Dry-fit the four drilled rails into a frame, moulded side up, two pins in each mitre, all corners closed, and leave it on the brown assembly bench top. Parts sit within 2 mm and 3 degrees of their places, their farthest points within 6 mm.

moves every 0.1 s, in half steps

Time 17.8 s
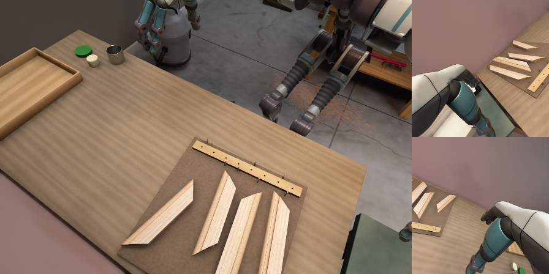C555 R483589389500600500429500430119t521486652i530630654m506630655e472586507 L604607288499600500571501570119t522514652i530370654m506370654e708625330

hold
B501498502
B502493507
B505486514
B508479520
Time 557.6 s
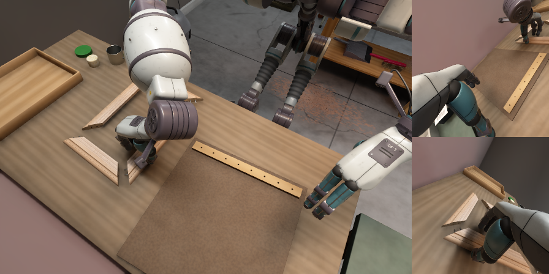C555 R457653342497600502418496558060t521518653i530598655m505598655e466575436 L571620304501600501579499562119t522513652i529371654m506371655e700578356

hold
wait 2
R500482500t500498500i500503500m500502500 L484504509500506500500t500493501i500506501m500502500
R500462500t500497500i500504500m500503500 L464508517498512501500t500490501i500509501m500506500
R493452499500490500500 L445512528498518501500t500488501i500511501m500509500e466492484
R484456500500478500500 L431516536500524500500t500489500i500510500m500511500e454490479
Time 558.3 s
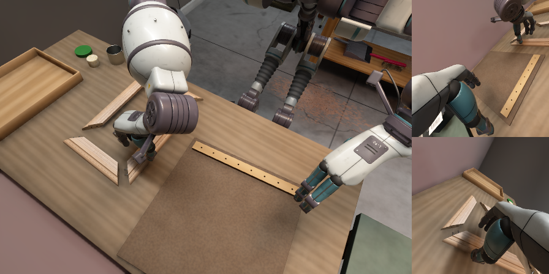C555 R457648342497600502418496557064t521516653i530601655m505601655e465572437 L567621307500600500582500557109t522505653i529378655m506374654e696578354

R471472498500460500500 L417518543501528502500t500489500i500510500m500511500e443494474
R459492495500442500500 L408522548501530502500t499489500i500511500m500511500e434500472
R452502496500432500500 L403524548499532503500i500511500m500511500e430502472
R451504497499430498500 L402522549499532503500t500494500i500505500m500511500e424502473
R451498495499430498500 L404520550501532502500t500496500i500505500m500505500e420502475
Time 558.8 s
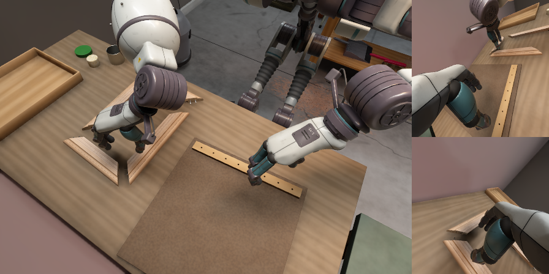C555 R447643341496600501400496508066t521515653i530601655m505601655e457567450 L541627320499600500595500530075t521490653i529395655m506393654e678577346

R451500497499430498500 L406524549501532502500t500497500i500504500m500505500e417506477
R452500496497430499500e457504576 L405522547499532503500i500502500m500501500
R452502496497432499500 L403522548499532503500t501488499i500508499m500505499
R451500495497432499500 L403522551501532502500t500498500i501501500m500502500
R452504496497434499500 L404524550501532502500t500492500i500505500m500504500e406524487
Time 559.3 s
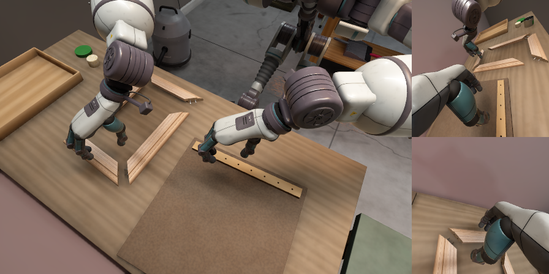C555 R435643339496600499415497448066t521515653i530601655m505601655e446570468 L515633333499600500600501501060t522481653i530402654m506399654e655580341

R457502496497442499500 L403522548500532504500t500505500i500497500m500500501e407524492
R467502498497452499500 L405522547500532504500t500504500e400526496
R477500496497466499500 L406522549501532502500e395532500
R485500497499480498500 L405522547499532503500e394530506
R493500499499490498500 L406524549499532503500e392532511
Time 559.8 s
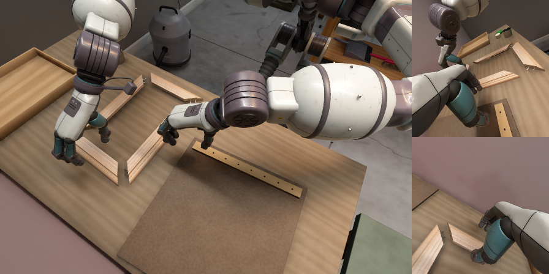C555 R427643338497600497440496420066t521515653i530601655m505601655e442575476 L492638344498600501596502474065t521485653i530399654m506399655e627587340

L410524547499530503500e395532517
L420518542499526503500e408530519
L436514533499520503500e424520519
L458510523500514500500
L472504515500510500500
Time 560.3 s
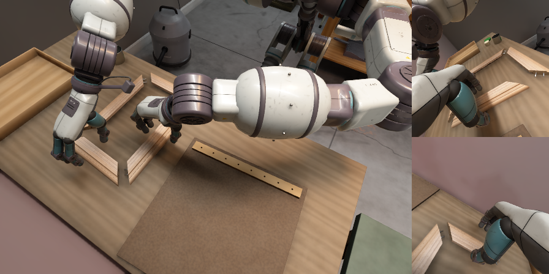C555 R426643339498600497442496419066t521515653i530601655m505601655e441575477 L471643355497600502587504451066t521485653i530399654m506399655e605593344

L488504507
hold
hold
hold
hold
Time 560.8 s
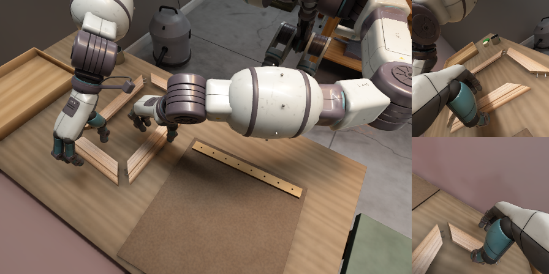C555 R426643338498600497442496419066t521515653i530601655m505601655e441575477 L469644356497600502586504449066t521485653i530399654m506399655e603594345

hold
hold
R501520502 L497516506
R502538504 L495534512
R500554504e496520497 L494550510500502500500
R498554501e498516496 L497550504e497524499
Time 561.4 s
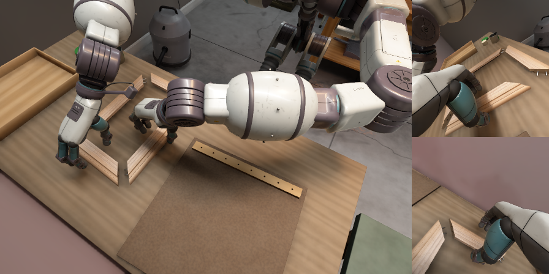C555 R427648339498600497442496419066t521515653i530601655m505601655e441578477 L468648358497600502586504449066t521485653i530399654m506399655e602598345

R500542500 L498538501e500516500
R502520499 L500518500e500506500
R503508501 L501510502
R501506502
hold
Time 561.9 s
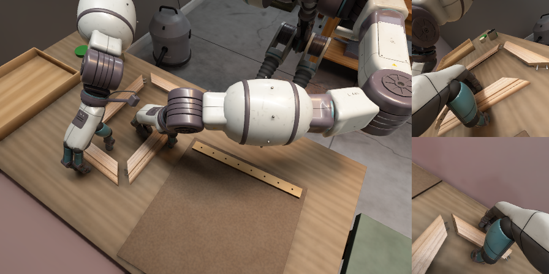C555 R427655339498600497442496419065t521516653i530601655m505601655e441580476 L468655358497600502585503448066t521485653i530399654m506399655e602600345

hold
hold
R498504496500502500500t500504500i500497500m500496500 L498504501501498502500t500496500i500504500m500504499
R495502496500504500500t500505500i500495500m500495500 L498502501501496502500t500494500i500505500m500506499
Rm500495500 L498502501i500505500
Rt500505500i500495500m500494500 Li500505500m500504500
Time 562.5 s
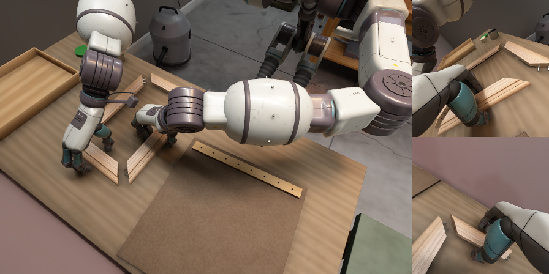C555 R426655339498600498440497420058t521518653i529597655m505597655e441580475 L467655358497600502586504450058t521482653i530404654m506404654e602599345

Rt500504500i500494500m500495500 Lt500496500i500504500m500504500
Rt500504500i500494500m500494500 Lt500496500i500504500m500504500
Rt500504500i500494500m500494500 Lt500496500i500504500m499504500
Rt500504500i500494500m500494500 Lt500495500i500504500m499504500
Rt500504500i500494500m500494500 Lt500495500i500504500m500504500
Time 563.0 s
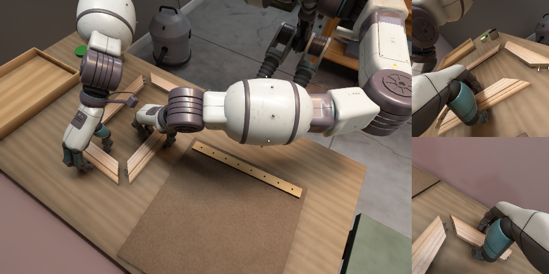C555 R426655339498600497440497420046t521522653i529588655m505588655e441580475 L467655358496600502586504450049t521479653i529410654m506410654e602599345

Rt500505500i500494500m500494500 Lt500495500i500504500m500504500
Rt500501500i500497500m500500499 Lt500495500i500504500m500504500
Rt500506499i500497499m501498499 Lt500499500i500504500m500499500
Rt501511498i500494498m501497498 Lt501496499i501500500m501500500
Rt501515498i500492498m500495499 Lt501491498i500503499m500502499
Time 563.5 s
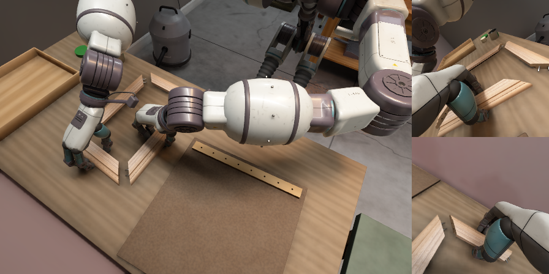C555 R426655339498600497440497420042t521523653i529585655m506586654e441580475 L467655358496600502586504450044t521477653i530413654m506412654e602599345

Ri500492498 L500504500t501486498i500506499m500504499
Rt501515498i500491498m500495499 Lt501487498
L500502500500498500500t501487498i500508498m500505499
R499502498500502500500
hold
Lt501487498i500508499
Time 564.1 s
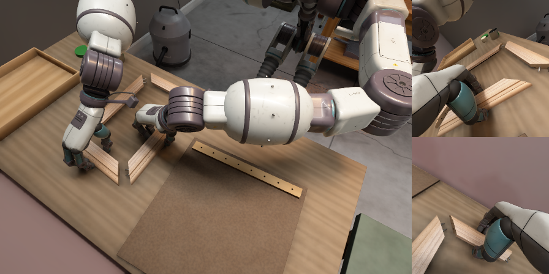C555 R426655339498600497440497420041t521524653i530585655m506585655e441579475 L467655358497600502587504450041t521475653i530414654m506413654e602599345

R500502500500498500500
R503502496500496500500 L499502498500504500500
R504502491500492500500 L500504496500508500500
R506502490500492500500 L497504495500508500500
R506502494500494500500 L497502495500506500500
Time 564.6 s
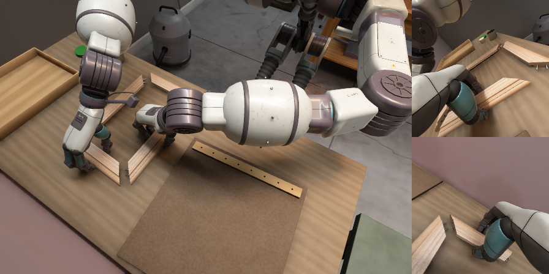C555 R427655338498600497443497418041t521524653i530585655m506585655e441580475 L467655358497600501585504447041t522475653i530413655m506413654e601600345

R505502497
L497504499
hold
hold
hold
hold
Lt498487498
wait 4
R499504498
hold
hold
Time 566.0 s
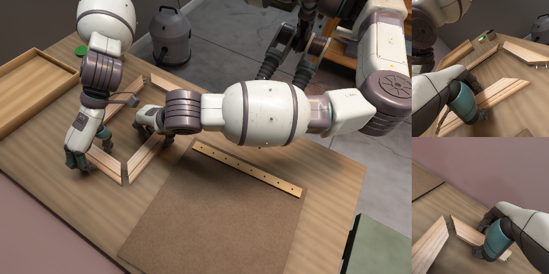C555 R428655337498600497444497417041t521524653i530585655m506585655e441580475 L467655357497600501584504446041t522475653i530414655m506414654e601601345

R500504496500498500500 L499504498501504502500
R500504496500496500500
R502504495 L498504496500504500500
R503504496500498500500
hold
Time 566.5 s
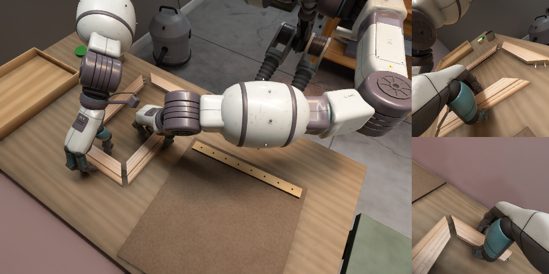C555 R428655337498600497446497416041t521524653i530585655m506585655e441580474 L467655357497600502583504444041t522475653i530413655m506413654e600601346

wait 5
Lt497487498i500509498m501504499
hold
hold
L500504496500502500500
R500504500500498500500
R503504501 L498504496500504500500
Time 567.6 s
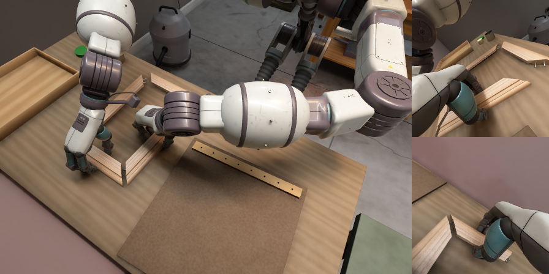C555 R428655337498600497447496416041t522524653i530585655m506585655e441581474 L467655357497600502582504444041t521475653i530414655m506413654e600601346

R503504501499498498500 L496504497500506500500
R504504500499498498500 L495504498
R504504498500496500500 L495504498501504502500
hold
R503504501 L498504496
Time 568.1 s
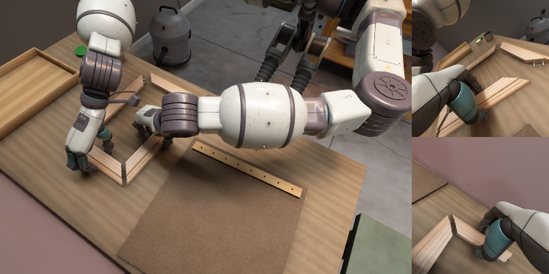C555 R429655337498600497448496415041t522524653i529585655m506585655e441581475 L467655357497600502581504441041t521475653i530414655m506414654e599602346

L496504497
hold
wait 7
R500504500502500499500 L498504496500500500500
hold
hold
